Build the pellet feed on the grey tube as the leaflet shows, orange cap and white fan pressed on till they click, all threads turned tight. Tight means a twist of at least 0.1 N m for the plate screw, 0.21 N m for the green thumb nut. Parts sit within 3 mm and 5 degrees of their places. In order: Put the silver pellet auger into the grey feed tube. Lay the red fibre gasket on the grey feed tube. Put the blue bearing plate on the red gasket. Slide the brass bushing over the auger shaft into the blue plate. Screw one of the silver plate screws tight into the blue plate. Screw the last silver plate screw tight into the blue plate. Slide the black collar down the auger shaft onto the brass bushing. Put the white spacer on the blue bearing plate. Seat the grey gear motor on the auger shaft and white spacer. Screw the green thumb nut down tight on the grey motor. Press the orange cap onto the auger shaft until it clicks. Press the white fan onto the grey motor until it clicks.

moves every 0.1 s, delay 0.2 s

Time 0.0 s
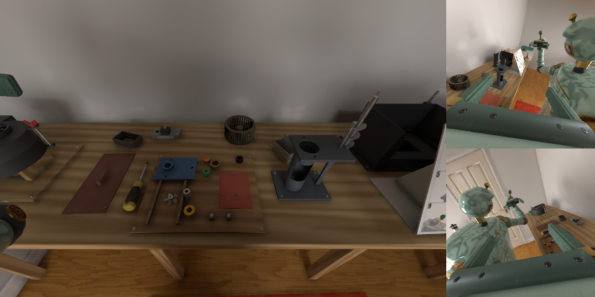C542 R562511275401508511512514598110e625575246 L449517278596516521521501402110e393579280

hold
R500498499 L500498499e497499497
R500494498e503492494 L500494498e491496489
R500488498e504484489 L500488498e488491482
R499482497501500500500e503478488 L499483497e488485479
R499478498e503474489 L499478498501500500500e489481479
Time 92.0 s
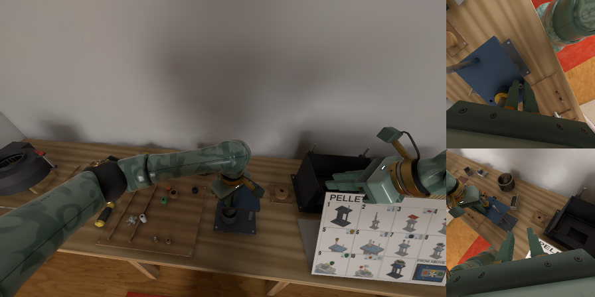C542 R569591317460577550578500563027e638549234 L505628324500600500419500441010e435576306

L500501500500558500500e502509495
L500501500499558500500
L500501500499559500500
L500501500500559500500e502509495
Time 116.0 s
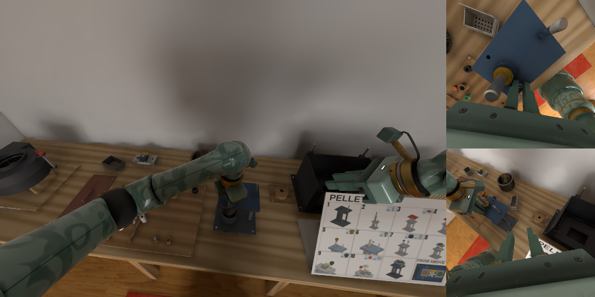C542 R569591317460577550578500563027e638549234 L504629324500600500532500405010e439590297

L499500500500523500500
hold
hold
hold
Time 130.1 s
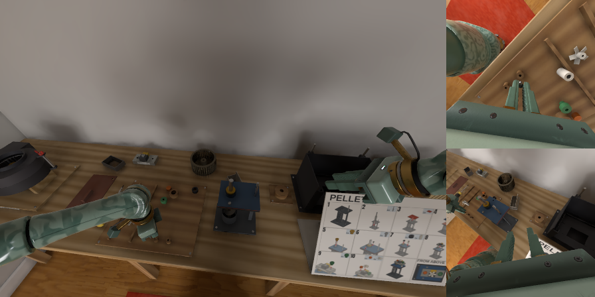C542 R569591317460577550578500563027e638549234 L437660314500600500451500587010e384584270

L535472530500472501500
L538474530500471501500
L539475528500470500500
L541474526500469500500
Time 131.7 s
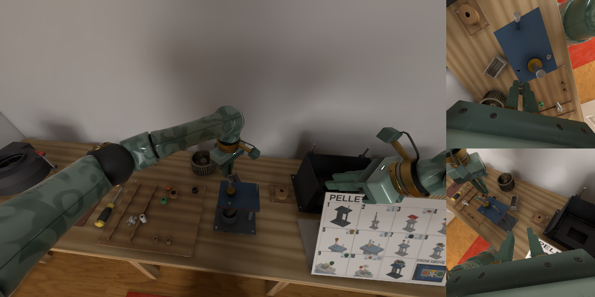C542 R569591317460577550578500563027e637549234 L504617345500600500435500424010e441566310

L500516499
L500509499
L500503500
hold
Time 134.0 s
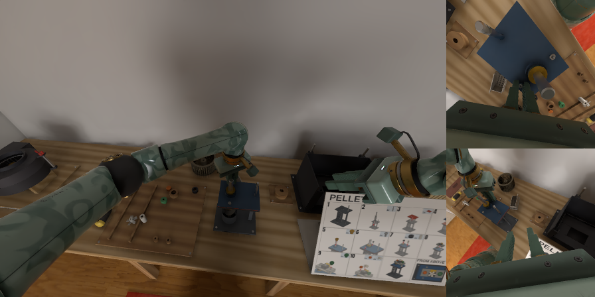C542 R569591317460577550578500563027e638549234 L506628344501600500406501465010e444573307

L500501500500559500500
L500501500500559500500
L500501500500558500500
L500501500500558500500
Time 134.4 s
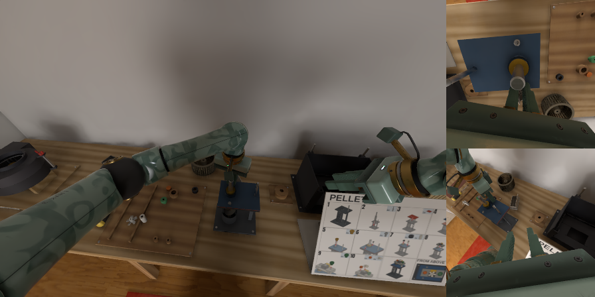C542 R569591317460577550578500563027e638549234 L506628344500600500413500549010e445574306

L500501500499559500500
L500501500499559500500
L500500500500559499500
L500500500500559499500
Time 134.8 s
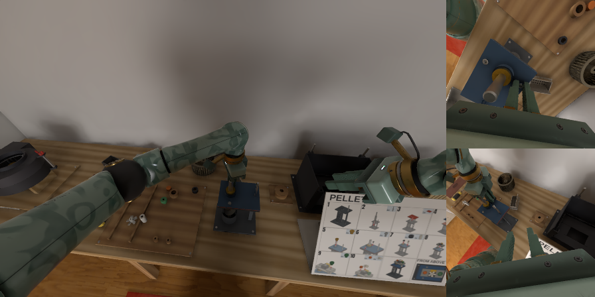C542 R569591317460577550578500563027e638549234 L506628344500600499480500598010e445575306

L500500500500559500500
L500500500500558500500
L501500500500558500500
L501500500500558500500
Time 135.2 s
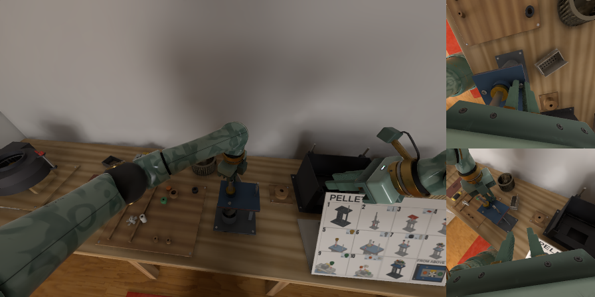C542 R569591317460577550578500563027e638549234 L506628344500600500562500579010e446577305

L501500500500558499500
L501499500500558499500
L501499500500558499500
L501499500500558500500
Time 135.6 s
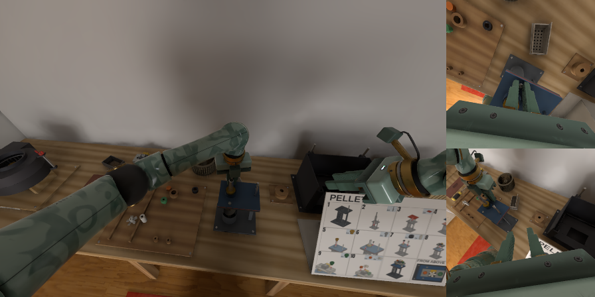C542 R569591317460577550578500563027e638549234 L506628344500600500600500505010e446578305

L501499500500558499500
L501499500500558499500e502505497
L501499500500558499500
L501499500500554500500
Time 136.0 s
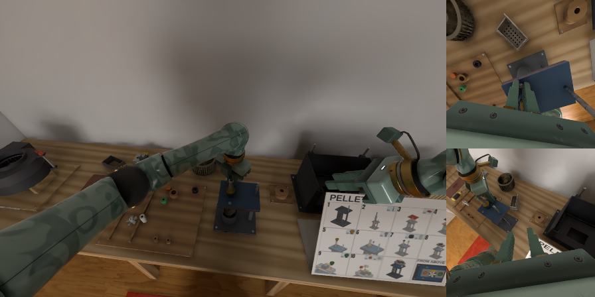C542 R569591317460577550578500563027e638549234 L506628344500600500569500427010e447579304

L501498500500534500500
L501498500500513499500
hold
hold
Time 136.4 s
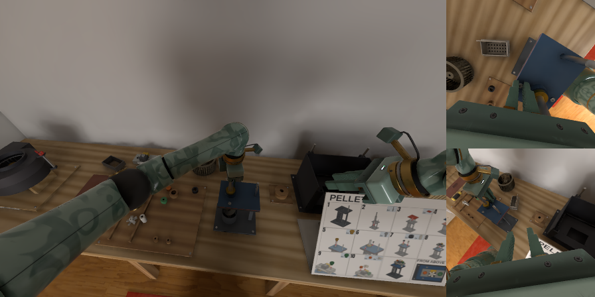C542 R569591317460577550578500563027e638549234 L506628344499600500513500401010e447580303

L501498500500499500505
hold
L500499500500496500500
L500500500500476500500
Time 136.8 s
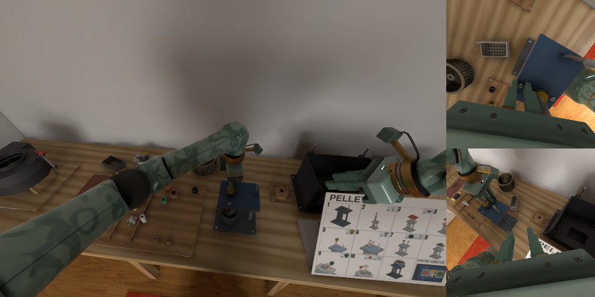C542 R569591317460577550578500563027e638549234 L507628344500600500513500401015e447580303

L499500500500454500500
L499499499500444500500
L499498499500442500500
L500498500501442500500
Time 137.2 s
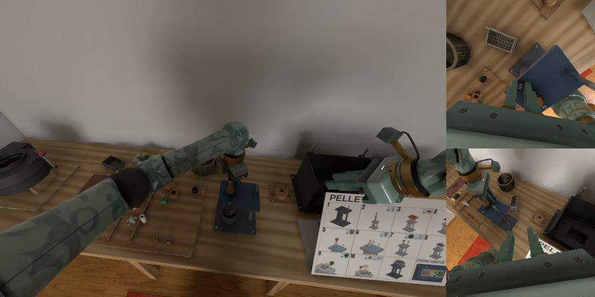C542 R569591317460577550578500563027e638549234 L507628344500600500555500416015e447579304

L500499500501441500500
L500500500500442500500
L500500499500442500500
L500500499500441500500e501500500
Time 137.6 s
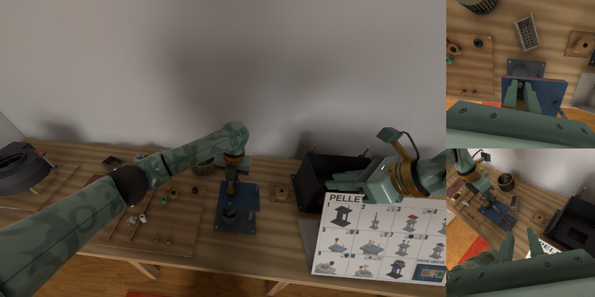C542 R569591317460577550578500563027e638549234 L507628344500600501599500487015e446578304

L499499499500442500500
L499500499500442500500
L500500500500442500500
L500500500500442500500
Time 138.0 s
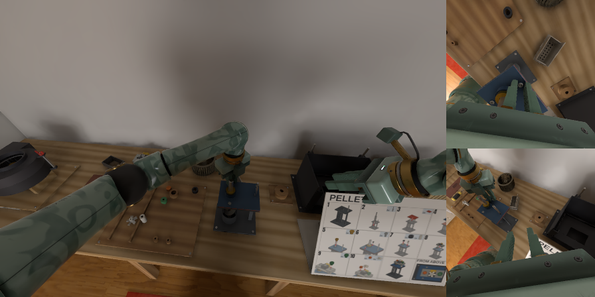C542 R569591317460577550578500563027e638549234 L506628344500600500575500567015e446578305

L500499500500442500500
L499499500500442501500
L499499500500441501500
L500500499500442500500
